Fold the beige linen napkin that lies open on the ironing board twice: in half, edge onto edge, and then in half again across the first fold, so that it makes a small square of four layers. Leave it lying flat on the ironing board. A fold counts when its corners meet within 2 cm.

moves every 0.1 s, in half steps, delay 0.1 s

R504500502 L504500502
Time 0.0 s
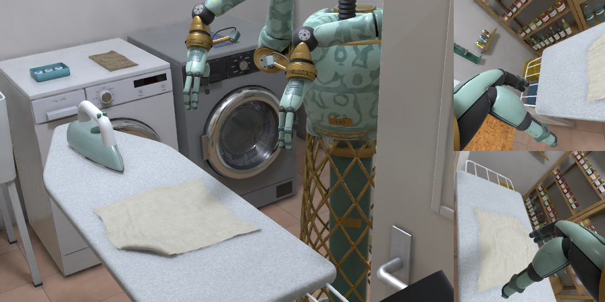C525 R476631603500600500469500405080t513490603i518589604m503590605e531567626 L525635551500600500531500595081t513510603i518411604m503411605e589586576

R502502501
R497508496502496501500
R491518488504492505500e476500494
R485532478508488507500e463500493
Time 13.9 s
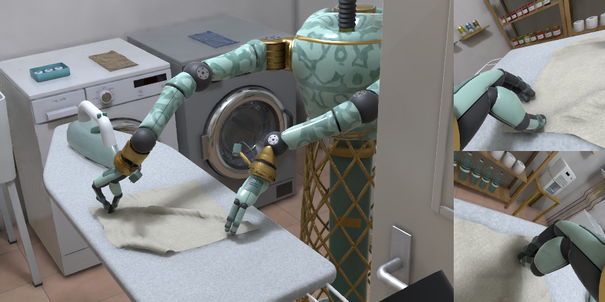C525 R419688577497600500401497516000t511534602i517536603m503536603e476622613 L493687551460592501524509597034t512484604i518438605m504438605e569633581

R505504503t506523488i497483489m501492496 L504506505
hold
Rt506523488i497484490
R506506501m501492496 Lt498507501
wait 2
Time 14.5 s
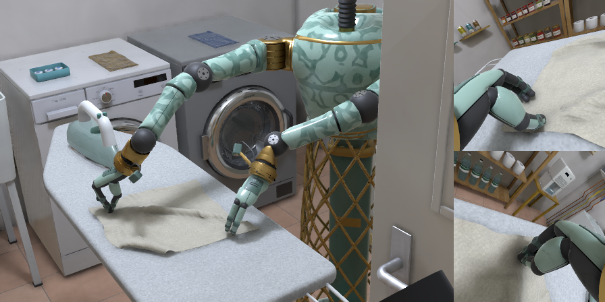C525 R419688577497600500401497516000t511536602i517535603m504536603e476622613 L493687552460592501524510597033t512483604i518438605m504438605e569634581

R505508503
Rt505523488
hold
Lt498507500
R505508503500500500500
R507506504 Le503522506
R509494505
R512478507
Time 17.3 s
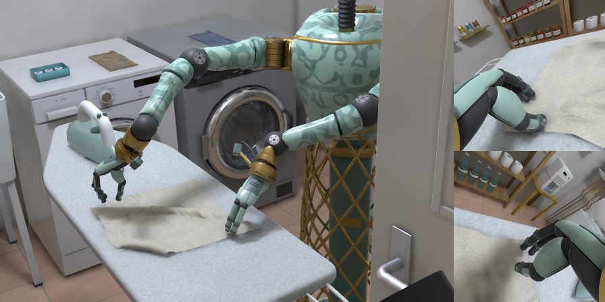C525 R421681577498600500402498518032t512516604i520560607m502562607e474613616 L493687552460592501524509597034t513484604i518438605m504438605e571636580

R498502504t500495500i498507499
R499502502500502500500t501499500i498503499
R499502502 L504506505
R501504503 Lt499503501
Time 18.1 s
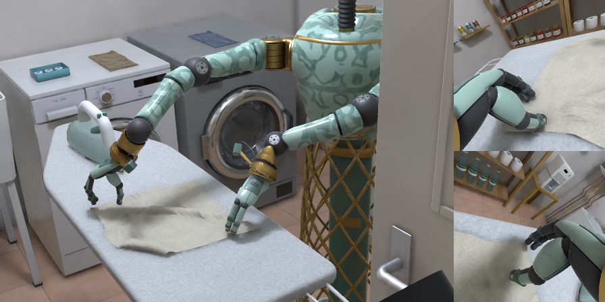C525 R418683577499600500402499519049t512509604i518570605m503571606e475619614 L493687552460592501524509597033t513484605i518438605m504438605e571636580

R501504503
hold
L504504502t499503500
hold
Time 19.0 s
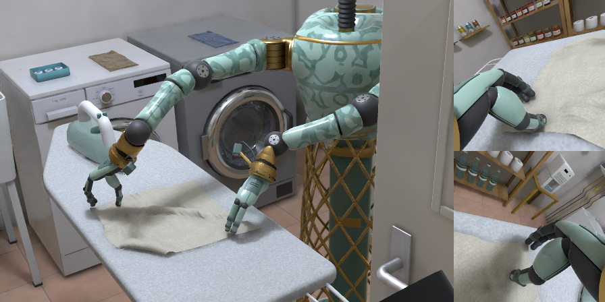C525 R418684577499600500402499519049t512509604i518570605m503571606e476620613 L493687552460592501524509597033t513484605i518438605m504438605e570636580

R504504505
R506508506 L504506505
R506508506
R504508505
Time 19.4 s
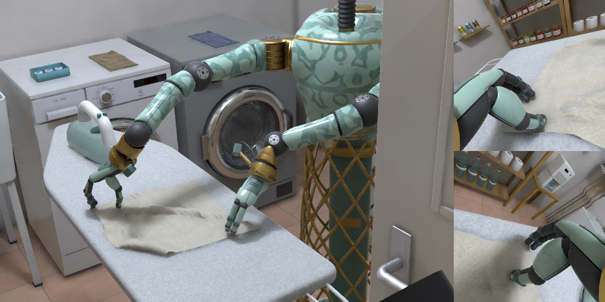C525 R418685577499600500402499519049t512509604i518570605m503571606e476621613 L493687552460592501524509597033t513484604i518438605m504438605e570636580

R504510505
R504510505
R504508505
R507508504
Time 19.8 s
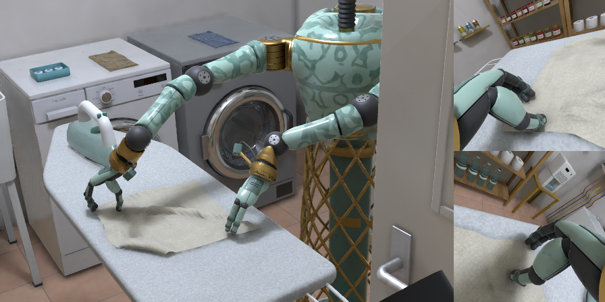C525 R417688577499600500402499519049t512509604i518570605m503571606e477624612 L493687552460592501524509597033t513484604i518438605m504438605e571636580

R507506504
R504498505m501500500
Lt499503500
hold
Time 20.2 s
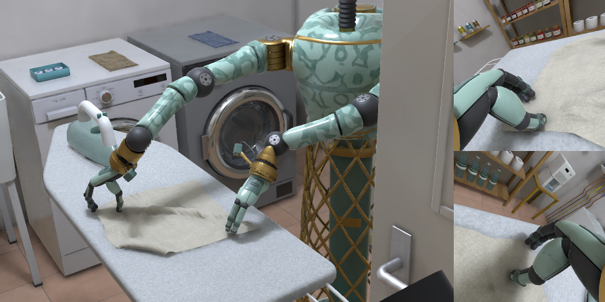C525 R417688577499600500402499519049t512509604i518570605m503571605e477625612 L493687552460592501524509597033t513483604i518438605m504438605e570636580

R507498504
hold
hold
hold
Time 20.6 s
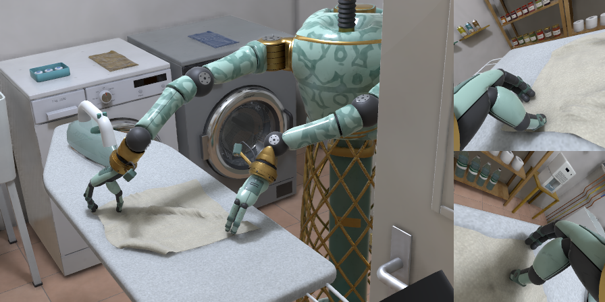C525 R417688577499600500402499519049t513509604i518570605m504571605e477624612 L493687552460592501524509597033t513484604i518438605m504438605e570636580

R505502503
R505506503
R507510504
R507510504500500500500i500501500 L502506501
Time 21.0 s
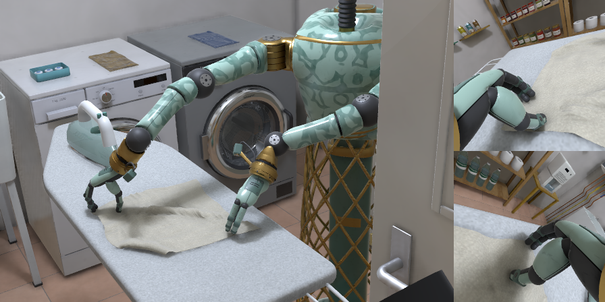C525 R417688577499600500402499519048t513509604i518570605m504570605e477625612 L493688552460592501524510597033t513483604i518438605m504438605e570636580

Rt500499501 Lt498503501
Rm499499501 L499506502
hold
R504512505
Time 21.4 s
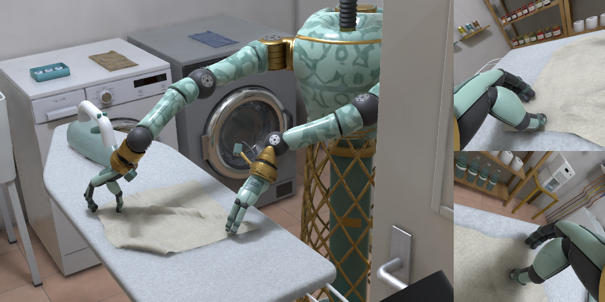C525 R418688577499600500402499519048t513510604i518570605m504571605e477626612 L493687552460592501524510597033t513483605i518438605m504438605e570636581

Rt500497500
Lt498503500
R503512504t500496500
R503512504501500498500m499498500
R504510505500500496500
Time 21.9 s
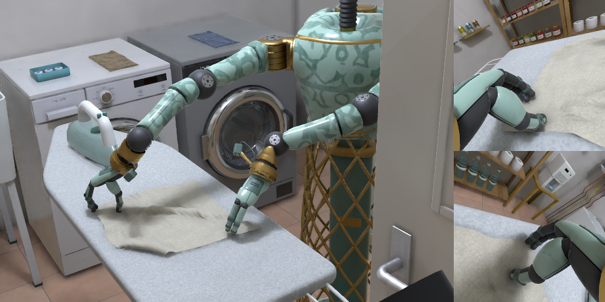C525 R417688577499600500402499519048t513509604i518570605m503571605e477626612 L493687552460592501524509597033t513483604i518438605m504438605e570636581

Rt500496500
hold
Rt500499500m500498501
hold
Rt500501500
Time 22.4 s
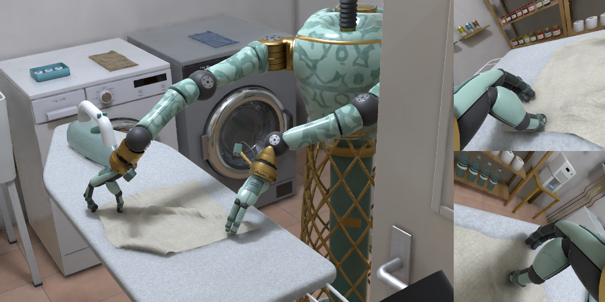C525 R417688577500600500402500519051t513507605i518570605m503571605e478627611 L493687552460592501524509597033t513484604i518438605m504438605e570636581

R505508503
hold
Rt500501500
Rt500503500i500496500m500496501
R507508504t500505500i500495500m500495500
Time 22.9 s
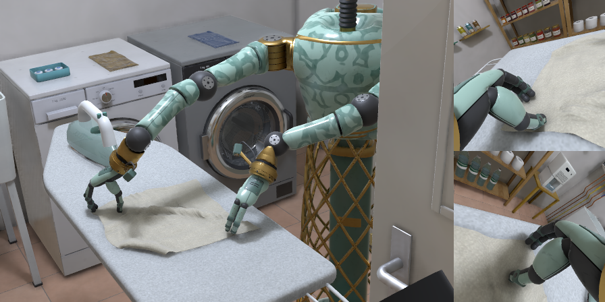C525 R417688577500600500402500519051t513507605i518570605m503571605e478627611 L493687552460592501524509597033t513483604i518438605m504438605e570636581

R510508503 Lt498503501
R512508502t500505500i500495500m500499500
R512508502t500505500i500495500
R513508500m500501500
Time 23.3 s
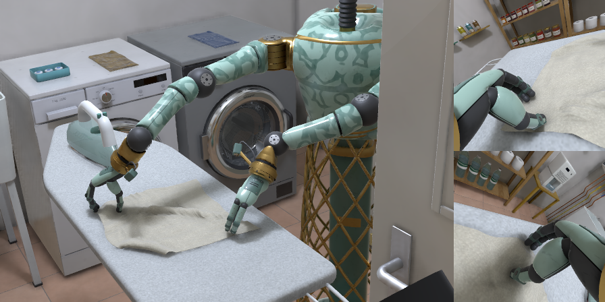C525 R418688577500600500402500519044t513512605i518567605m504570605e477625612 L493687552460592501524509597033t512483605i518438605m504438605e570636581

R513508500t499504500i500495500
R513508500t500504500i500499500
R513508500t500504500 L504506502
R512508502t499503500i500499500
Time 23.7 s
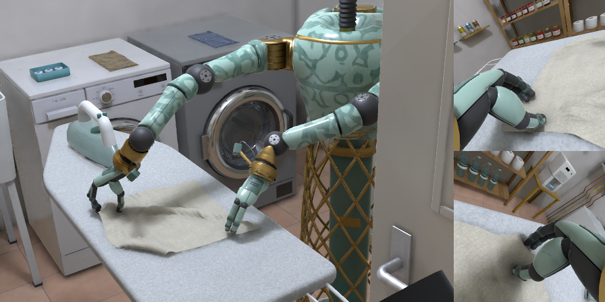C525 R420688577500600500402500519040t513517604i518568606m504571605e477623612 L493687552460592501524509597033t512483605i518438605m504438605e570636581

R512508502t500503500i499500500 L502508501t498504500
R513508500t499503500m500500501
R513508500t499503500i499500500 L504506502
R513508500 Lt498504500
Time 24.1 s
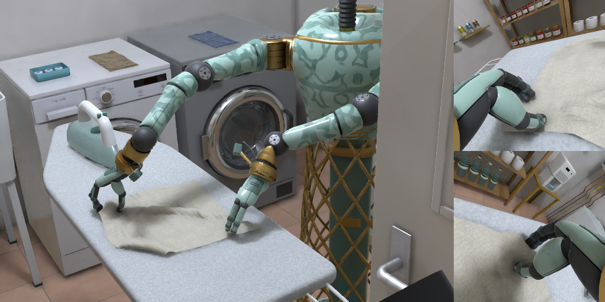C525 R421688577500600500402500519037t513521604i517571605m503573605e476621612 L493687552460592501524509597033t513483605i518438605m504438605e570636581

R513508500t500502500m500499500 L502506501
R513508500t500502500i501500500m500499500
R512508502m500499500
R512508502t500501500i501500500m500499500
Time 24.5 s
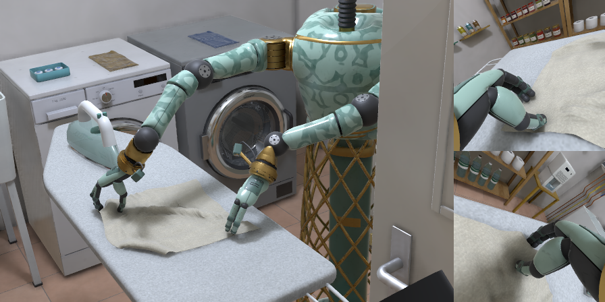C525 R422688576499600500402499519036t513525604i517572605m503576605e476620612 L493687552460592501524509597034t513484604i518438605m504438605e570636581

Rm500499501
Rt500500501i500500499m500499501
Rt500498500i500498500
Rt501510497i500489500m500493500 Le498514508
R505498503t502521490i499481498m500488499
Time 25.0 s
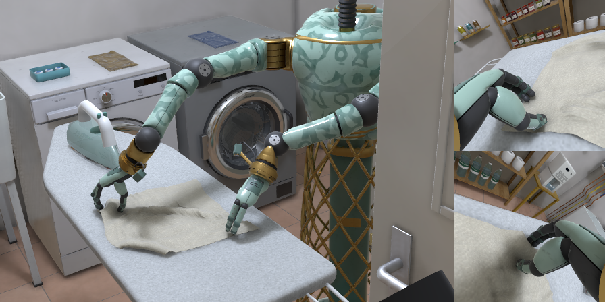C525 R423688576499600500402499519035t513527604i518572605m504578605e476619612 L493687552460592501524509597034t513484604i518438605m504438605e570636581

R506484506t503525488i499479497m500486499 L503508504t498503500
R504468509t502520490i500483496m500488498
R504458514t501511496i500489497m500491499 L504506505t498502500
R505466512t501509497i500489497m500493499
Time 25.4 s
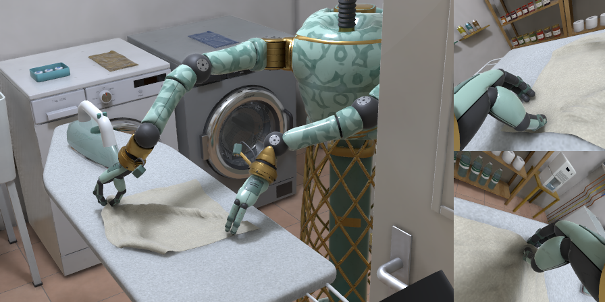C525 R423685577500600500402500519001t515547595i517555604m504565604e475615614 L493687551460592501524509597034t513484604i518438605m504438605e571637581

Rt501510496i499488496m500495499 Lt500498500i500502500m500501500
R504496505t501511495i499485495m500495499 Lt501493500i500505500m500502500
Lt501492499i500505499
Rt501511495i500483495m500497500 L504504500t500494500m500502500
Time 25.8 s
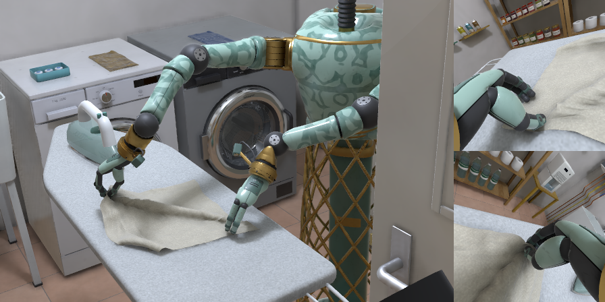C525 R423680578501600500402501519000t515549596i517557604m504558603e475611616 L493688552460592501524509597031t513483604i518439605m504439605e571637581

Rt502511494i500482494m500498500 L504504500t499497500m500502500
Rt502511494m500498500 Lt499504501i500498501m500500501
Rt501512493i500480493m500497499 L505504503t499504501
Lm500500501
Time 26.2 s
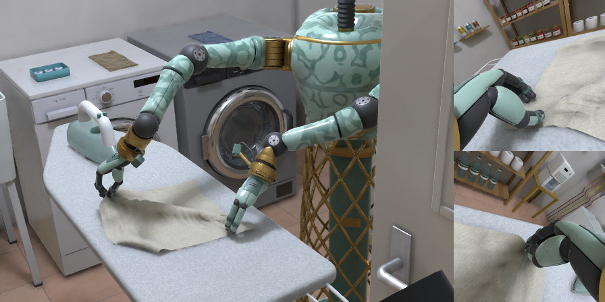C525 R423680578501600500402501519000t515551597i517558605m504555603e475611616 L493688552460592501524510597024t514478604i518442605m504441605e571637581

hold
L505506503
Rt501512493 Lt499502500i500501500m500501500
Rm500498500
hold
Rt501512492i499479493
Rt501513492i498478492m500498499
Ri498478492
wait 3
R504496505500498500500
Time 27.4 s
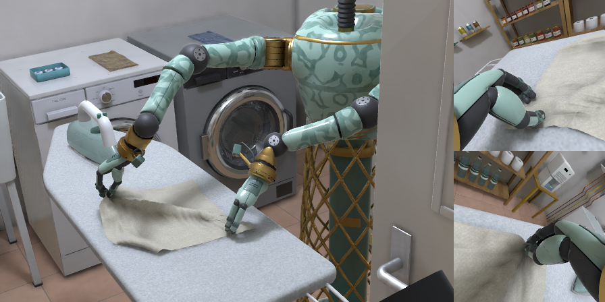C525 R423680578501600500402501519000t515552598i517559605m503553603e475611616 L493688551460592500524510597024t514478604i518441605m504442605e571637581

R508484507500486500500
R513472509500472500500
R518468510500464500500
R518470510500464500500
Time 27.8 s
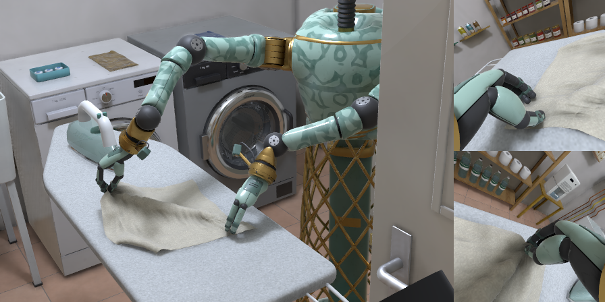C525 R425676579501600500400501505000t515552598i517559605m503553603e473606620 L493688551460592500524510597024t514478604i518441605m504442605e571637581

R519472511500464500500m501498500e487480548
R521472512500464500500
R523474512500464500500
R526476514500466500500m500497499
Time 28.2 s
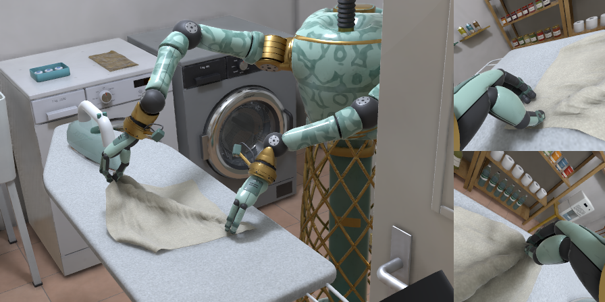C525 R428670581501600500403501477000t515552598i517559605m503554603e471600631 L493688551460592500524510597024t514478604i518441605m504441605e571637581

R528478515500466500500
R527482517500464500500
R529484518500464500500
R532488517500464500500
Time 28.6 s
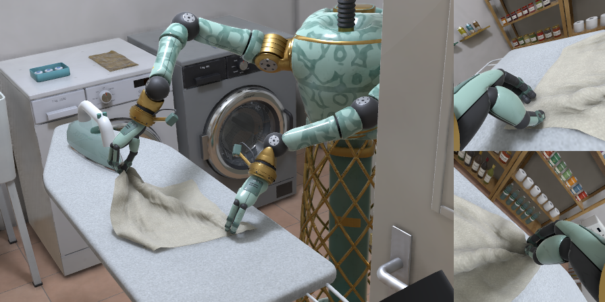C525 R434666584500600500413500451000t514552598i517559605m503554603e469598643 L493688551460592500524510597024t514478604i518441605m504441605e571637581

R532492517500464500500
R534496516500464500500
R536500517500464500500e514470508
R533504518501466498500e523446487
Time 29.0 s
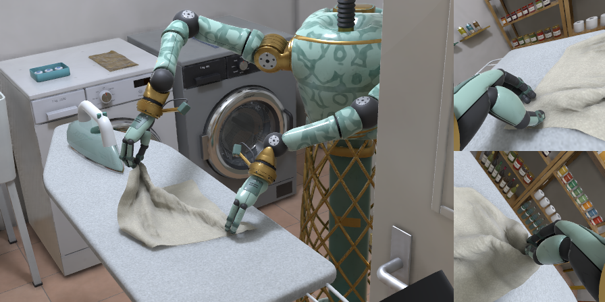C525 R440664587500600500430500429000t514552598i517559605m503554603e469599653 L493688551460592500524510597024t514478604i518441605m504441605e571637581

R532508517503466499500e519458486
R532514517500466500500t502513492e512478491
R530518516500464500500e505492496
R529520514500464500500i499477492e498502499
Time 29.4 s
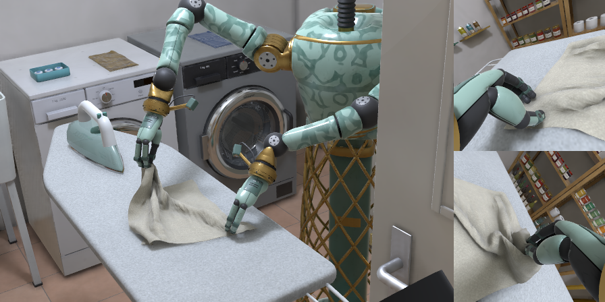C525 R446667591500600500451500413000t514553598i517559605m503554603e474589651 L493688551460592500524510597024t514478604i518441605m504441605e571637581

R527522513500466500500e494512503
R523522512500468500500t503513492e491520509
R521522512500468500500m501496498e485526510
R520524509500464500500t503514491e484528509
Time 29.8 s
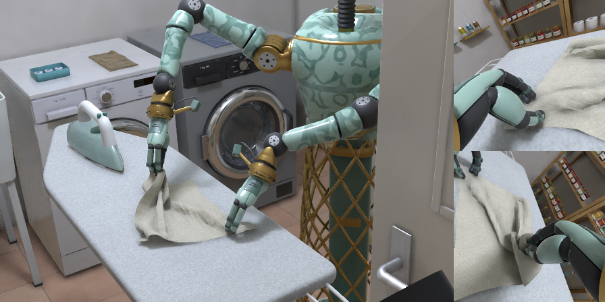C525 R451671594500600500474500404000t513553598i516559606m502554604e474590652 L493688551460592500524510597024t514478604i518441605m504441605e571637581

R519528508500462500500i500476491m501495498e484534509
R519530508500464500500e484540509
R516530509500464500500e484540505
R513530509499464502500e486536501
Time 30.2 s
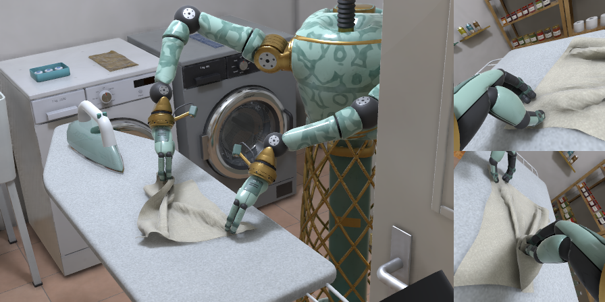C525 R455678595500600500501500400000t513553598i516559606m502554604e471597654 L493688551460592500524510597024t514478604i518441605m504441605e571637581

R510520508499476502500e489528499
R505506503500490500500
hold
hold
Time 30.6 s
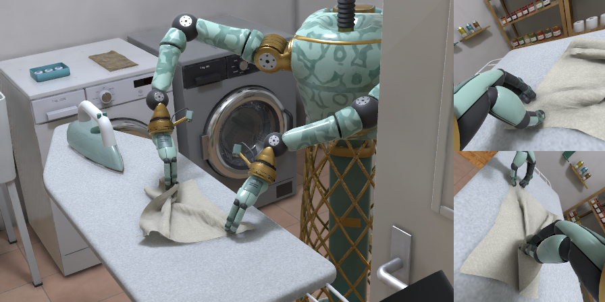C525 R456681596500600500516500401000t513553598i515559606m502555604e469601654 L493688551460592500524510597024t514478604i518441605m504441605e571637581

hold
hold
R502500501
R500500500
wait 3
